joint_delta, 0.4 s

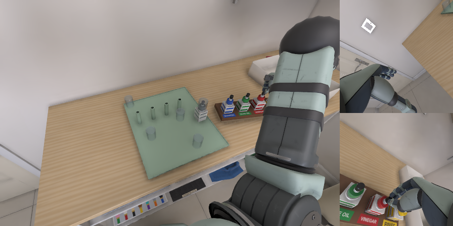R joints 141 37 -72 83 -41 -6 3, 342 -698 138, 4 3 -100, 70 -71 1, 3, tips 12 32 105, 18 47 106, 4 49 107, -8 35 49. L joints 158 -8 -42 124 -39 -5 -15, 456 327 204, 0 0 -100, -100 0 0, 81, tips 13 10 103, 18 -89 104, 3 -89 105, -11 -90 102. Torso joints 669. Base. Head -33 48. Camera 117 -42 600, 56 -36 -75, -54 -84 0

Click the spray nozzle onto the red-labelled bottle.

R491507510501502505499502t500499500i500500499m498501499r500500500 L501498501500500499502500 B500500500
